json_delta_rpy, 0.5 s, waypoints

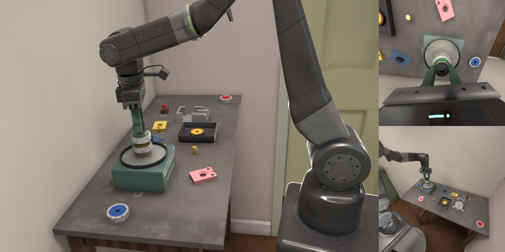R 565 19 1074, 0 0 -100, -40 92 0, 32. Base. Camera 118 685 1447, 36 -82 -44, -93 -37 -7

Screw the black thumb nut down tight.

{"arm": {"position": {"x": 0.4, "y": -0.2, "z": -0.1}, "rotation": {"roll": 0.0, "pitch": 0.1, "yaw": 1.0}, "grip": 0.38}}
